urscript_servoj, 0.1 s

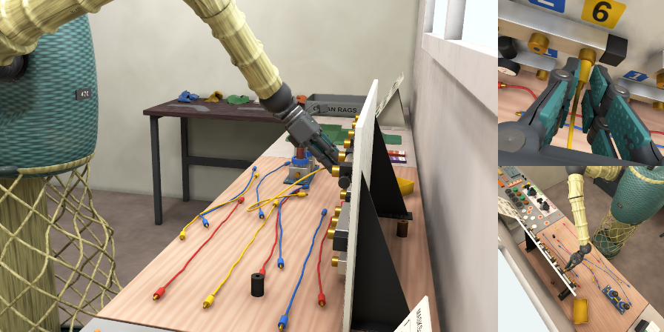R joints 116 -2 44 95 58 46 -65, 848 171 179, 70 7 -71, 9 -100 -1, 14. Torso joints 712. Camera 1089 -1113 527, -34 90 -27, 94 35 0
servoj([2.0276, -0.0408, 0.7593, 1.6540, 1.0166, 0.8023, -1.1409])
rq_move(222)
set_torso([0.712])

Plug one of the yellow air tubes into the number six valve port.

servoj([2.0276, -0.0412, 0.7593, 1.6546, 1.0163, 0.8037, -1.1394])
rq_move(200)
